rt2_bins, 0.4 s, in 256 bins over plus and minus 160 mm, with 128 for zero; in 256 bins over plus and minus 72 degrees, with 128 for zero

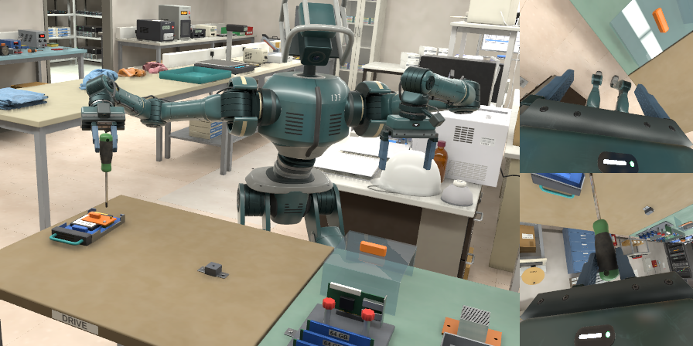R 256 -602 235, 79 10 -60, -14 99 -1, 33. L 486 126 259, 0 0 -100, 0 -100 0, 110. Base. Camera 1694 -521 640, -93 21 -31, 20 98 6

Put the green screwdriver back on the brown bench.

0 149 181 122 125 150 161 254 128 128 128 128 128 128 0 128 128 128
